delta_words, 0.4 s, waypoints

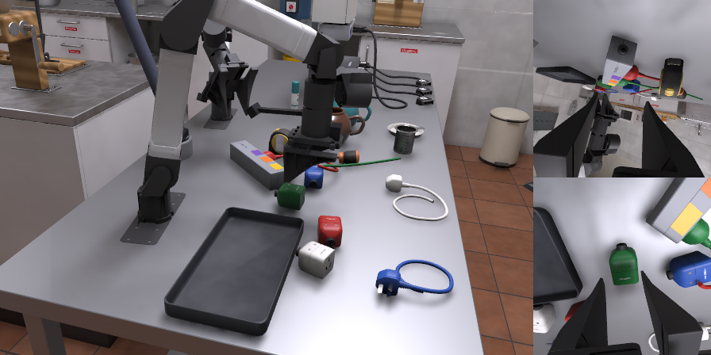R 60 410 853, -2 100 0, 26 1 96, 48. L -68 380 1130, 43 61 -66, 81 6 58, 60. Camera 488, 1 45 90, 100 -3 0

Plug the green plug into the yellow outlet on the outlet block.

R left 1 down 59 near 2 tipaway 2 cw 4 tipleft 2 open 12 L away 1 tipaway 0
